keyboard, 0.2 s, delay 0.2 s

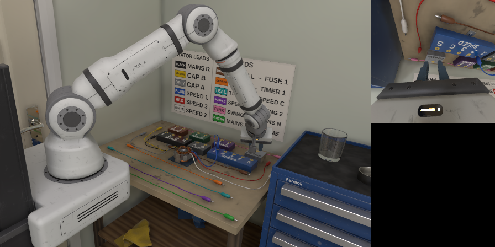R 296 508 1066, 21 79 57, -96 7 26, 23. Base. Camera 602, 1 36 93, 100 -3 0

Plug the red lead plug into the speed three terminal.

> d8 f13 s5 i2 e8 j1
